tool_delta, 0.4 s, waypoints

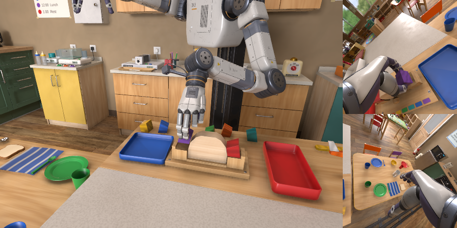R -275 -58 842, 0 100 0, -84 0 -54, 96, tips 15 -12 123, 21 106 124, 4 106 125, -13 107 122, -28 104 102. L 45 295 575, 0 100 -1, 26 1 97, 39, tips 15 -19 124, 24 -73 125, 6 -73 125, -10 -42 56, -22 -41 51. Base. Camera 400, 0 38 92, 100 0 0

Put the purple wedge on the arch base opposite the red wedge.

R500500500 L504499518499498501486t501483496i499509498m499508498r499500501l501501501 B500500500
